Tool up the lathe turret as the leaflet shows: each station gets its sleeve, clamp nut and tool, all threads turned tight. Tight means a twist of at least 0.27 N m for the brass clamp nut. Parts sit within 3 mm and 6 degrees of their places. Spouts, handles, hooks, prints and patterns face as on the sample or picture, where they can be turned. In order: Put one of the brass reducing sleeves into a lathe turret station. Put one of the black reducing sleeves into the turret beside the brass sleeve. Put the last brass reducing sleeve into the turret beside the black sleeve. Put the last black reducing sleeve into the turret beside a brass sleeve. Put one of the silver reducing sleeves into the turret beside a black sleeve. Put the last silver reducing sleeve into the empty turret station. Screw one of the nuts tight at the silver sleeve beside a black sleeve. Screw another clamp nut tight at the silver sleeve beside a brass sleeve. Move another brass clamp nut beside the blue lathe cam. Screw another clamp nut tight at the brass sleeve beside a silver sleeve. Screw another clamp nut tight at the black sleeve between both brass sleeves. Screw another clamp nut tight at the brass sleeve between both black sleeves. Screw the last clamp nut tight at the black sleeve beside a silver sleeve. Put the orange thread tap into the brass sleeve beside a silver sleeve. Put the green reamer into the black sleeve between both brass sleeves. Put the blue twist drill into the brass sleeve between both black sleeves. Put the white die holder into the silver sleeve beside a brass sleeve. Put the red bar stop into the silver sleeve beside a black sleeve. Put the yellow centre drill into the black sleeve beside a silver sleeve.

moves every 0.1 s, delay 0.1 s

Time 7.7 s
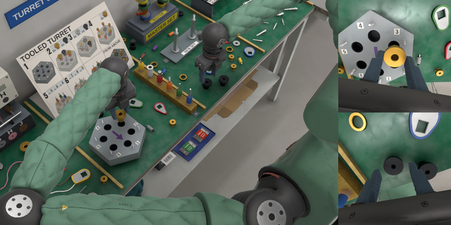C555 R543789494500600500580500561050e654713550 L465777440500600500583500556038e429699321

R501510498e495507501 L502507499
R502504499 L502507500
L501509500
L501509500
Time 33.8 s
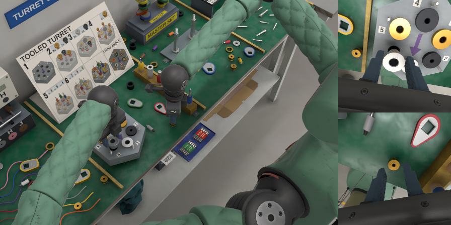C555 R510791450501600500503500600031e596713538 L459778417500600500566500575039e433707295

R501503499 L500502500
R501508498500500501500 L500505500500500501500
R501510498 L500505500
R501510499 L501504500
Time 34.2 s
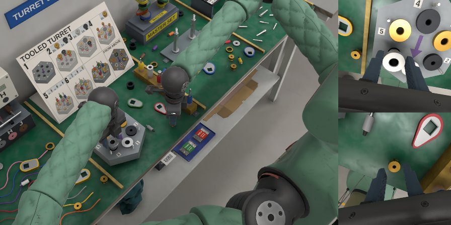C555 R510794449500600500503500600031e596715538 L459780417500600500566500575039e433708295

R501511500 L501506500
R502512500 L501508500
R502507500 L501509500
L501508500e499500507
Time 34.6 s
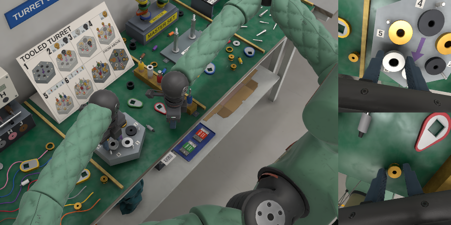C555 R510798449500600500503500600031e595717538 L459783418500600500566500575039e432709296

L501506500
L501503500
L501501500
hold
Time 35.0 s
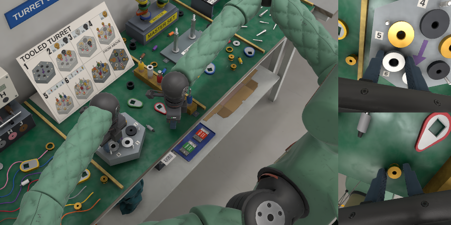C555 R510798449500600500503500600031e595718538 L459786418500600500566500575039e432709296

hold
hold
R500499500
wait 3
R501499500500500500469 L501500500499500500511
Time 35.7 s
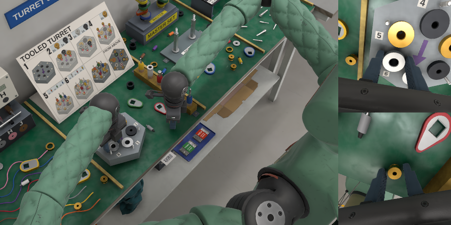C555 R510799449500600500503500600031e595718538 L459786418500600500566500575039e432709296

hold
hold
hold
R501498499 L502498499
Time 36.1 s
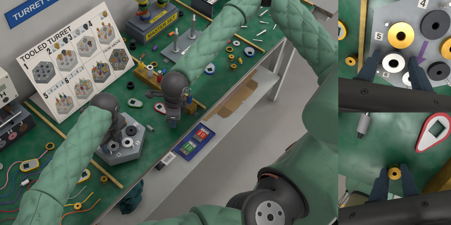C555 R510799449500600500503500600022e595718538 L458787418500600499566500575050e432709297

hold
R501491499500498500500 L501491499
R500477499500495500500e500487499 L501478500500498500500
R494467493500492500500 L498470492500493501500
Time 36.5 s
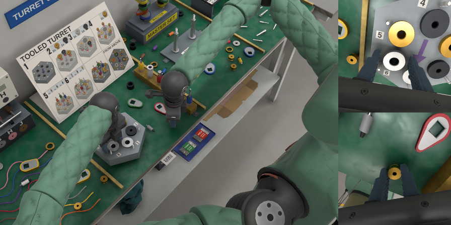C555 R510796449500600500501500600022e595717538 L458785417500600499566500575050e432709296

R483463482500487500500 L491469478500487501500
R473465472500484500500 L484479464501482500500
R467471466500484500500 L479493457501481500500
R465477465500484500500e458493473 L479503454500481500500e517521455
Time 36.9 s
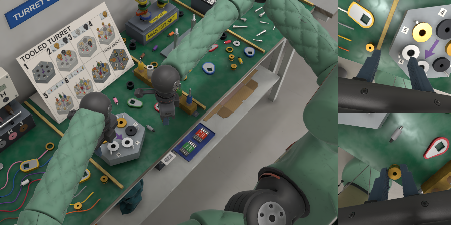C555 R501782440500600500481500598022e587709533 L453774406500600501549500587050e436710284

R465480465500484501500e458493471 L480507455499482500500
R465483464499484501500 L480509455499482500500
R464487463499483501500 L479511454500481500500
R468496467500483501500 L479514455500481500500
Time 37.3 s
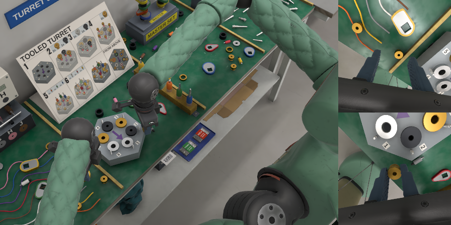C555 R485774425500600499458501591022e570706521 L444778387500600500523500597050e445721263

R478508477500484501500 L481517457499481501500
R489512489500488501500 L485520467499482501500
R497507497 L491521480500482500500
R501501500500499500500 L497517489500486500500
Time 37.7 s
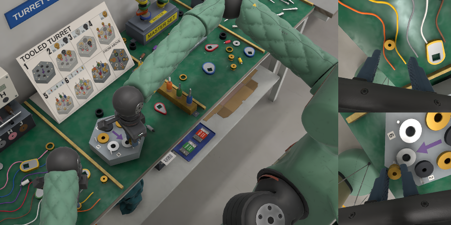C555 R476777416500600500440500580022e558709512 L436787370500600500495500600050e456732247

L499508495
L500501499500498501500
R501498500 L501498500
hold
